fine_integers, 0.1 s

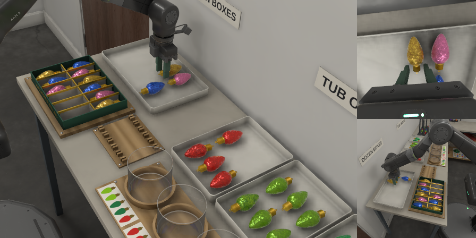R 740 38 792, 0 0 -100, 0 -100 0, 37. Base. Camera 54 -1092 1722, 42 63 -66, 85 -53 4
73970,3765,79167,-31407,12,72,3748,0,0,0

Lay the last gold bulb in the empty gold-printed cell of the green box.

73960,3769,79167,-31405,14,53,1748,1,-6,0
